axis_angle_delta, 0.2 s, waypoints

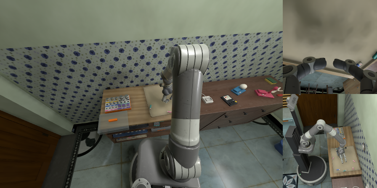R 545 -65 924, -13 -27 -95, 64 -76 13, 14, tips 0 -20 158, 30 124 157, 0 17 160, -30 122 159. Base. Camera 16 162 1652, 62 4 -78, 7 -100 0

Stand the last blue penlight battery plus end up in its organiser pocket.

position: 1.0 -9.9 -1.0; rotation: -0.25 0.20 -0.95 16.4; gripper: 1.4; thumb: 0.0 0.1 0.0; index: 0.0 0.0 0.0; middle: 0.0 0.0 0.0; ring: 0.0 0.3 -0.3
base: 0.0 0.0 0.0
